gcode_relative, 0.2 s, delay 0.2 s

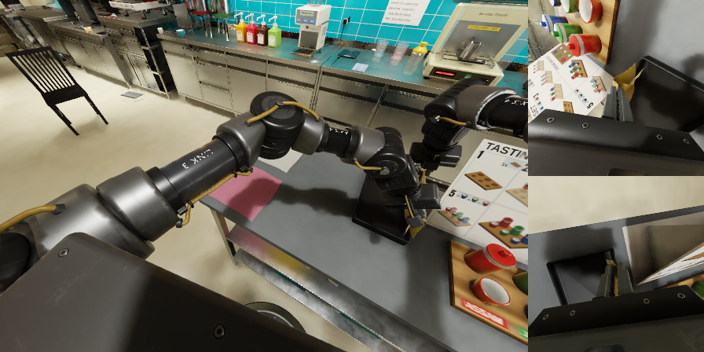R 707 -339 133, 23 -33 -91, -19 -94 29, 8. L 523 -298 130, 15 -67 -72, 16 74 -66, 2. Base. Head 20 49. Camera 124 26 593, 62 23 -75, 34 -94 0

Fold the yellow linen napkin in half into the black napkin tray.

T1 G91 G1 X-0.3 Y-0.5 Z-1.0 A0.0 B0.0 C0.0 S5.0
T2 G91 G1 X-0.3 Y-0.2 Z-0.4 A0.0 B0.0 C0.0 S0.0
